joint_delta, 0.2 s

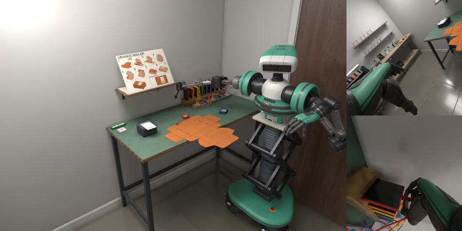R joints 9 81 -5 49 12 -98 28, 127 -846 1017, -91 -1 -41, -2 -100 7, 0, tips 14 38 105, 18 60 108, 7 45 63, -10 43 56, -22 42 51. L joints 7 48 45 132 85 -97 -6, 369 342 1129, 24 -13 -96, -84 46 -27, 96, tips 15 12 123, 21 -106 124, 4 -106 125, -13 -107 122, -28 -104 102. Torso joints 273. Base. Camera 1499 896 1763, -52 -75 -42, -81 58 -4

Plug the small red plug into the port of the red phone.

R532496491489498503465500t506520487i505478485m500500500r500500500l500500500 L501501498500500501501500 B500500500
